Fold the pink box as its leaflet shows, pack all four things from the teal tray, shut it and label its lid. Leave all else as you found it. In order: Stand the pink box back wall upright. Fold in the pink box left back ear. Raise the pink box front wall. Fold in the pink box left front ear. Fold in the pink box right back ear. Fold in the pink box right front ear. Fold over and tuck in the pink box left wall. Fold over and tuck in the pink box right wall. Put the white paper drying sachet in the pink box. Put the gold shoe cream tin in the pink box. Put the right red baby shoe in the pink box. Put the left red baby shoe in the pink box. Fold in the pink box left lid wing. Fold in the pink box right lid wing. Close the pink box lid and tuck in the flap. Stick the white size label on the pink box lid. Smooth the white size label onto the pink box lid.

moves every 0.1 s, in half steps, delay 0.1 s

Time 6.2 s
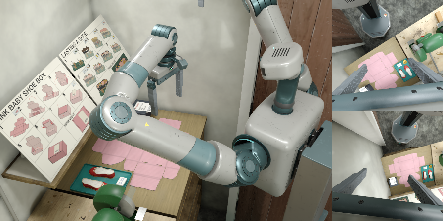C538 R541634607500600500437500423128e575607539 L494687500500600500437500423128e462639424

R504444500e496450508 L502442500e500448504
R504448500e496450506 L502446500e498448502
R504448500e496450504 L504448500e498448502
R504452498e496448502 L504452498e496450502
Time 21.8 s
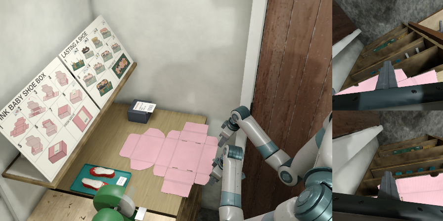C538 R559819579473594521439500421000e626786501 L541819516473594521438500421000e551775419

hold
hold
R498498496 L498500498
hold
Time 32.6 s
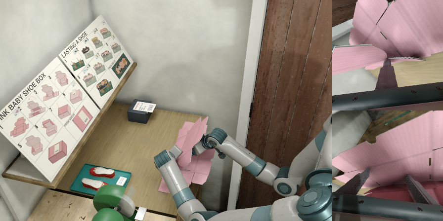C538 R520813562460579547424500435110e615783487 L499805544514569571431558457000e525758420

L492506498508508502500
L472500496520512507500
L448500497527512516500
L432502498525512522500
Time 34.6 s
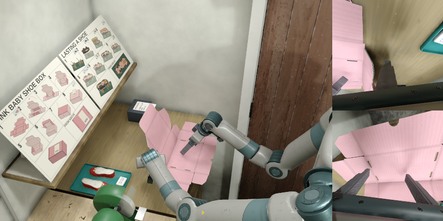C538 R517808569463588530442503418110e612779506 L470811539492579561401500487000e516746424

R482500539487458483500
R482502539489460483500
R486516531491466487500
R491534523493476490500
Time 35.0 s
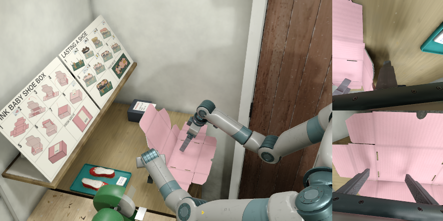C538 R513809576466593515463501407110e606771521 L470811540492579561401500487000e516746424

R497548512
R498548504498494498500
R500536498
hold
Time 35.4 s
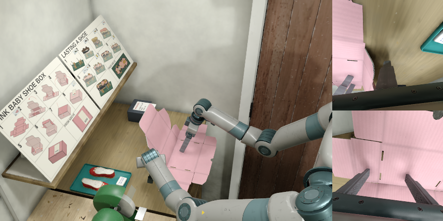C538 R512814579468594510471500404110e604767527 L470810539492579561401500487000e516746424

hold
hold
R502532496
hold
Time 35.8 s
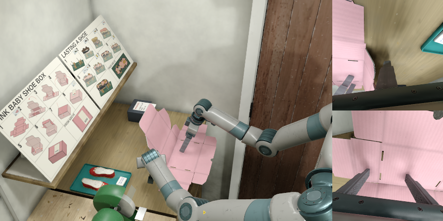C538 R512814579468594510471500404110e604766527 L470811539492579561401500487000e517746425

hold
L500500500
L500500498
L502500498
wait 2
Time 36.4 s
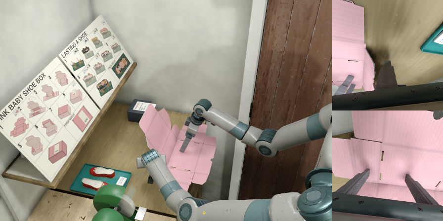C538 R512814579468594510471500404110e604766527 L470810539492579561401500487000e517746424

hold
L524500501500496500500
L546498497498492500500
L563496484498488500500
L562492472498486500500
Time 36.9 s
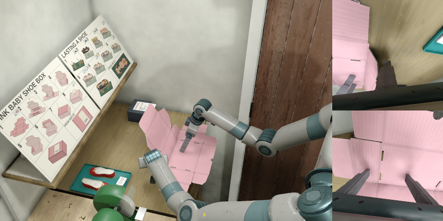C538 R512814579468594510471500404110e604766527 L474810539491579561401500485000e517749422

L562490466498486500500
L562488472498488500500e509530454
L565488478498490498500
L567490486498490498500
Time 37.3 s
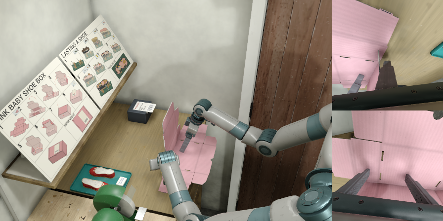C538 R512814579468594510471500404110e604766527 L484808533486580559403499477000e519756413

L562494506498488498500
L558496530500488498500
L553498557504488498500
L545502579508488500500
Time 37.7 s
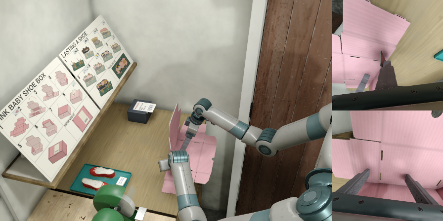C538 R512814579468594509473500404110e604766528 L492807531481581556405499469000e522759411

L531508586510488503500
L515514577510488503500
L492522570512488503500
L474524561512488503500
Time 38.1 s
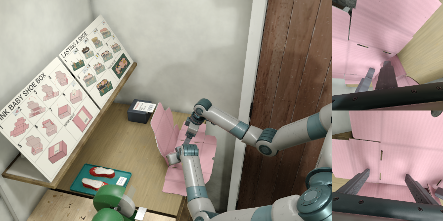C538 R512814579468594509473500404110e604766528 L499808544476578558407499462000e529761422

L474518541508490504500
hold
hold
hold
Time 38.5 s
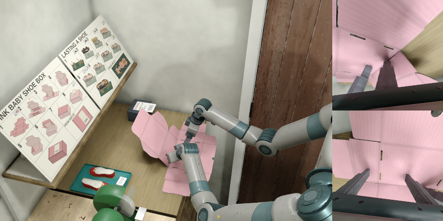C538 R512814579468594509473500404110e604766528 L495811552471574560410500457000e533760429

hold
hold
hold
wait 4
L500500498
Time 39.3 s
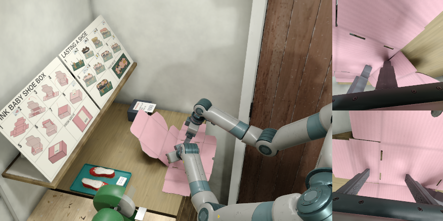C538 R512814579468594509473500404110e604766528 L495811552471574560410500457000e533760429

L511492477496506498500
L523482453492512496500
L518478429488516495500
L505480420488518495500
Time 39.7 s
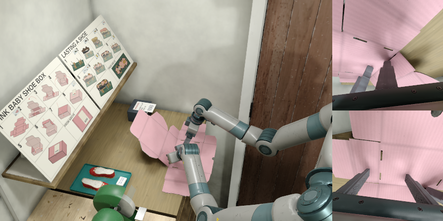C538 R512814579468594509473500404110e604766527 L497809547474576560408500460000e532761425

L487488415488518495500
L485494417490518495500
L522500425496514498500e475510422
L572504436504510500500
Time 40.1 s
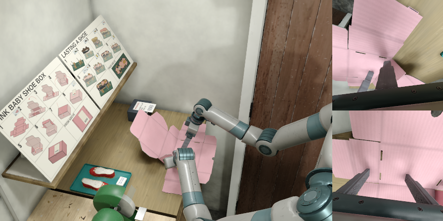C538 R512814579468594509473500404110e604766528 L496807533481580557405499470000e525761414

L613508447508504500500
L627506451510500503500
L629508458512494503500
L629508462514488505500
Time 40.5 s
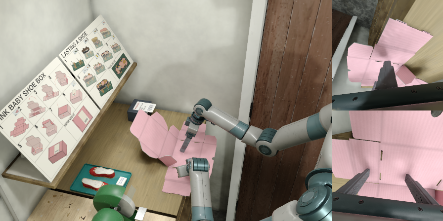C538 R512814579468594509473500404110e604766528 L514807524482577561404500472000e528768401

L626510465514482505500
L626510467516478505500
L626514473516474507500
L617522483516474507500
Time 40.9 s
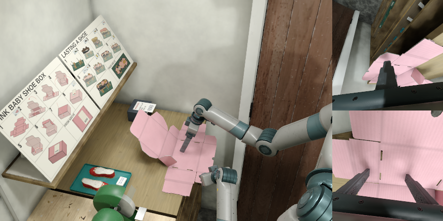C538 R512814579468594509473500404110e604766528 L535809518473571565407500462000e545780393

L573542518512480505500e602536506
L521566553508488502500e552512535
L475582583
L454588593
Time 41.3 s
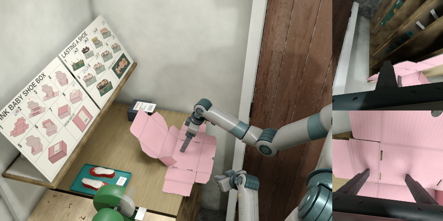C538 R512814579468594509473500404110e603766528 L547817521464566566412500452000e563787392

L448588595
L451578591
L468536566
L486486537
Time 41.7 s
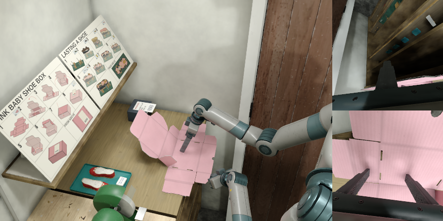C538 R512814579468594509473500404110e603766528 L539831537464566566412500452000e563784406

L501448512
L506434502e484494503
L506430500
L504428502
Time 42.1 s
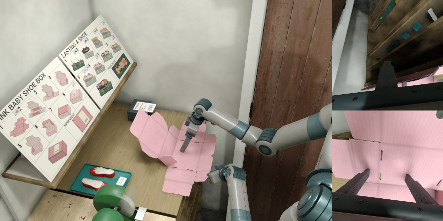C538 R512814579468594509472500404110e604766528 L539824539464565566412500452000e562783410

L494428502
L486428505
L475430509
L467436510
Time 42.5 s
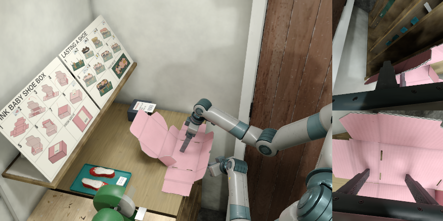C538 R512814579468594509472500404110e603766527 L538812539464566566412500452000e560782411

L457444513
L449450515500502500500
L443462517498506500500e441468519
L437476518494512498500e429462518
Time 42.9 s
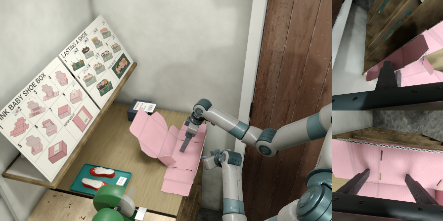C538 R512814579468594510472500404110e603766527 L532804541465566566412501452000e555779414

L435496518490518497500
L439512518488522495500
L445532517484528495500
L453544513482528495500
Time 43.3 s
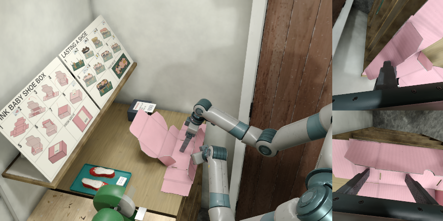C538 R512814579468594510471500404110e603766527 L522803544473571565408500462000e543772417

L467536508486522495500
hold
L486518501
hold
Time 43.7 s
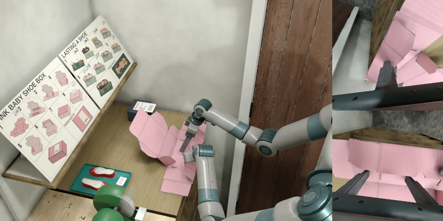C538 R512814579467594510471500404110e604766527 L519806546483576563404501473000e535766420

hold
hold
hold
hold
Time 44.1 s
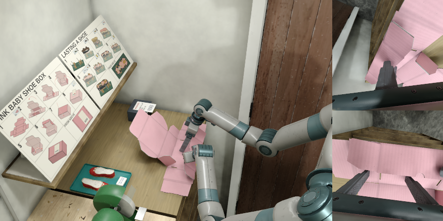C538 R512814579467594510471500404110e603766527 L519807546483576563404501474000e535766420

hold
hold
hold
hold
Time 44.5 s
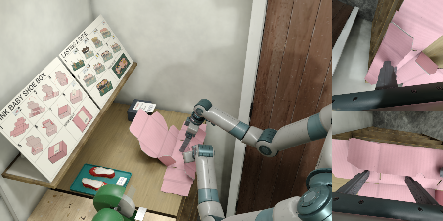C538 R512814579467594510471500404110e603766527 L518807546483576563404501474000e535766420

L492510500500496502500
L506492496506486504500
L523476491514476507500
L545470485517468509500
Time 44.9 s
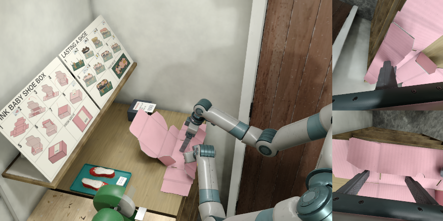C538 R512814579468594510471500404110e603766527 L519806546480575564405500470000e536767419

L563478478520468507500
L572498470514474505500
L566520462506482502500
L539528444496490498500
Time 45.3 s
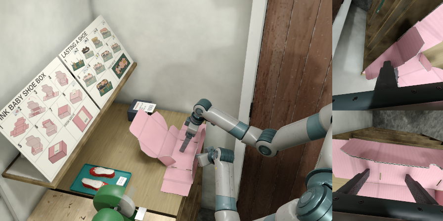C538 R512814579468594510471500404110e603766527 L529802542466567566411500454000e548776416

L510530426490496495500e499516448
L487526411485500491500
L478526405483500491500
L476524404481500489500
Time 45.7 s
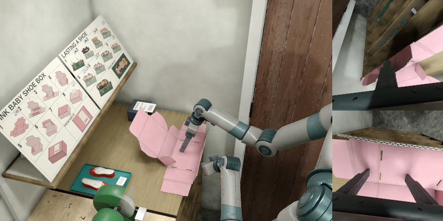C538 R512814579468594510471500404110e603766527 L531807529467572561412500452000e551780408

L477522410483500491500
L486516437486500493500
hold
hold
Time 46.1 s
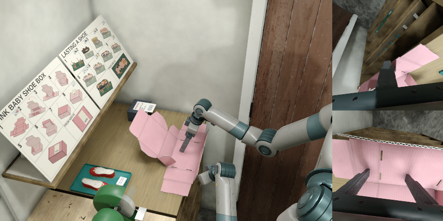C538 R512814579468594510471500404110e603766527 L528810516470578555412500452000e547780398

hold
hold
L485502511498502498500
L473502518496508498500
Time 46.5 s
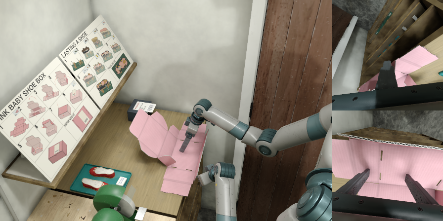C538 R512814579468594510471500404110e603766527 L528810515470579554412500452000e547780397

L457502523492520496500
L450502525490532495500
L448500525488538495500
L452496527488542495500
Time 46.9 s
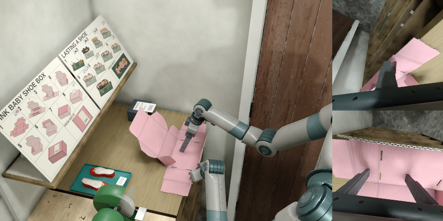C538 R512814579468594510471500404110e603766527 L521811519479582554407500463000e540776400

L456494533488542497500
L459492542488544497500
L465494548486544499500
L473494552486544499500
